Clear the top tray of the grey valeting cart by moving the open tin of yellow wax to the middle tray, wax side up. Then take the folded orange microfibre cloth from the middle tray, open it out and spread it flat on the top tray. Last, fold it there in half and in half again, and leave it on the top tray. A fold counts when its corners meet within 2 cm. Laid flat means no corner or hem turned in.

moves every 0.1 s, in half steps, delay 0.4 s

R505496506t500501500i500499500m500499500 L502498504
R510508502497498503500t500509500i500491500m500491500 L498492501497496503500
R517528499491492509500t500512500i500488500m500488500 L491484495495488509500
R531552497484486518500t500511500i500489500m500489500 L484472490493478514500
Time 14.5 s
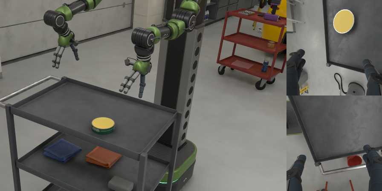C527 R419658643500600500444500417126t500425646i512574647m488574647e456572695 L505658566473588460549548573126t500575645i512426647m488426647e560595648

R546570499478480523500t500510499i500490499m500490499 L479460488491470519500
R559576504475478527500t500511500i500489500m500489500 L475452489493464523500
R567570511473476528500t500511500i500489500m500489500 L473448490494462525500
R574558521474474530500t500512500i500488500m500488500 L473446490495460527500
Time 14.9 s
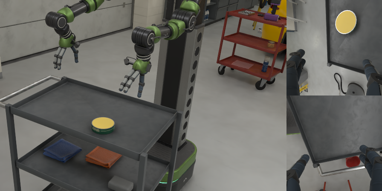C527 R420662642497600497446496416112t500435646i512563647m488563647e458575696 L504656565472586458544550574126t500575645i512426647m488426647e560596648

R576544531474472530500t500511500i500489500m500489500 L474446492496460526500
R580530545476472529500t500511500i500489500m500489500 L476446496499462527500
R582518555475472527500t500511500i500488500m500488500 L476446500501462526500
R585506567477470526500t500512500i500488500m500488500 L477446504504462527500
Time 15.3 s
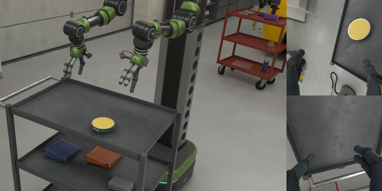C527 R430675642483597481461476411086t500448646i512551647m488551647e472597709 L499648563472581448520558579126t500575645i512426647m488426647e560597650

R586496573479468527500t500512500i500488500m500488500 L477446508506464528500
R585488580481466526500t500503499i500497499m500497499 L478446510507464530500
R582484583483464525500t500512497i500490498m500490498 L480446514509466529500
R578484585487462524500t500503500i500498500m500498500 L479446516511466530500
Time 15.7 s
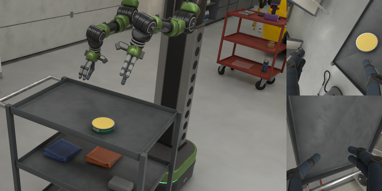C527 R444680649471589463482457411059t500461646i512537647m488537647e489613730 L494639562473576441491559580126t500575645i512426647m488426647e561598651

R574484585491462524500t500512498i500491499m500491499 L479446521514468531500
R569486583495460522500t500499501i500499501m500499501 L480446523516468530500
R563488581497460523500t500507499i500494499m500494499 L479446527518470529500
R552492571498464521500t500496502i500502501m500502501 L481446531520470530500
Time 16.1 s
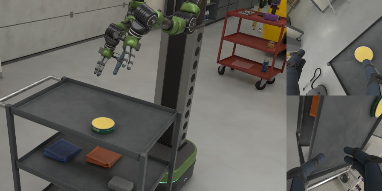C527 R459678663468579447508447416038t500472644i512528646m488528646e502620757 L490629563473574439464551578126t500575645i512426647m488426647e561599652

R541494556499472516500t500497501 L481448535523472531500
R525496535500482509500t500495501 L482446537523474531500
R513498518 L481446540525476530500
L482452537523480527500
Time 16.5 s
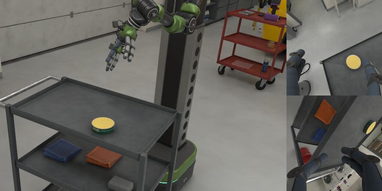C527 R471675677471573438536448423029t500477644i512523646m488523646e507618781 L486620567471575441441534573126t500575645i512426647m488426647e561600653

L486462533521484521500
L492474521513490514500
L497486512
hold
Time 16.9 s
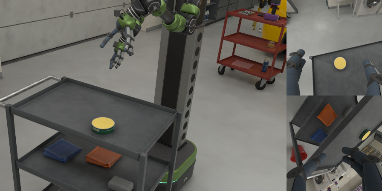C527 R475675683474571435547450427036t500473646i512526647m488526647e506615792 L483610574466578447425511565126t500575645i512426647m488426647e561601655

hold
hold
hold
hold
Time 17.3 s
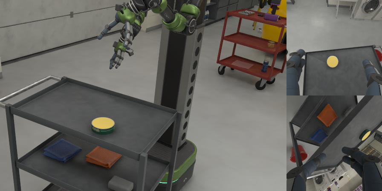C527 R475675683474571435547450427036t500473646i512526647m488526647e506615792 L481606577463579451421500561126t500575645i512426647m488426647e562601656

L503498503
R503498503
L503496503
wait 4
R500500500 L501502502
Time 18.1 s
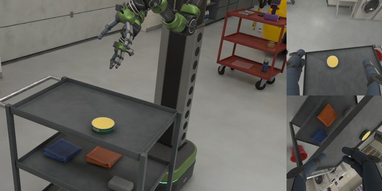C527 R475675683474571435546450427036t500473646i512526647m488526647e506615792 L481606577463579451421500561126t500575645i512426647m488426647e562602656

R501506502e500508500 L502506504e500508500
R501516502e500518500 L502516504e500516500
R501526502e500528500 L502524504e499528498
R501534502e500536500 L501532502e499534498
R501542502e500544500 L503542501e499542498
R503550501e499548498 L503550501e500548500
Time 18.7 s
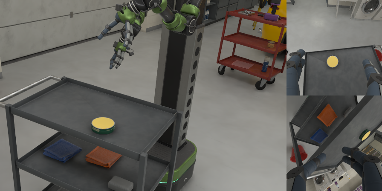C527 R475675683474571435546450427036t500473646i512526647m488526647e506615792 L481607577463579451421500561126t500575645i512426647m488426647e562602656

R503558501e499550498 L503558501e503552501
R503558501e499550498 L501556502e501552502
R501556502e501550497 L501554502e501552502
R500550500e502550499 L501550502e500550500
